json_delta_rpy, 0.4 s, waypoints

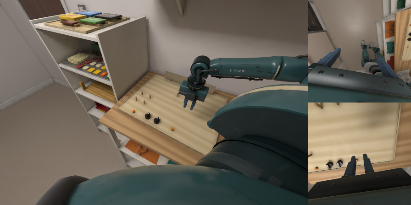R 325 -403 140, 0 0 -100, -89 -45 0, 22. L 328 296 493, 0 0 -100, 0 -100 0, 110. Base. Head -34 46. Camera 96 -46 564, 58 -39 -72, -56 -83 0

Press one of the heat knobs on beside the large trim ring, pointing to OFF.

{"right": {"position": {"x": 72.7, "y": 101.1, "z": -16.0}, "rotation": {"roll": 0.0, "pitch": 0.2, "yaw": -2.0}}, "left": {"position": {"x": 0.1, "y": 0.1, "z": 0.0}}}
